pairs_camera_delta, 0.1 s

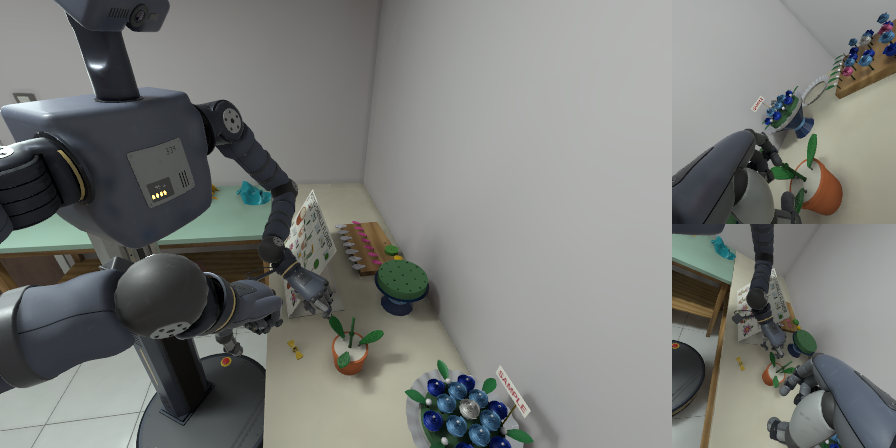R -137 173 460, -5 84 54, 38 -48 79, 17, tips 15 24 124, 16 69 125, 6 43 74, -10 40 66, -21 39 60. L -41 247 803, 35 84 41, -69 -5 72, 20, tips 16 -23 107, 17 -72 108, 6 -43 74, -10 -40 66, -21 -39 60. Base. Camera 802, 5 -84 -53

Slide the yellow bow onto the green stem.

R: position x=+0 y=+0 z=+0 grip=+1 thumb thumb_x=+0 thumb_y=+0 thumb_z=+0 index index_x=+0 index_y=+0 index_z=+0 middle middle_x=+0 middle_y=+1 middle_z=-1 ring ring_x=+0 ring_y=+0 ring_z=+0 little little_x=+0 little_y=+0 little_z=+0 | L: position x=-17 y=+8 z=+10 rotation rx=+0.7 ry=-15.4 rz=-3.7 grip=-1 thumb thumb_x=+0 thumb_y=+0 thumb_z=+0 index index_x=+1 index_y=+2 index_z=+0 middle middle_x=+0 middle_y=+0 middle_z=+0 ring ring_x=+0 ring_y=+0 ring_z=-1 little little_x=+0 little_y=+0 little_z=+0 | base forward=+0 left=+0 turn_left=+0.0
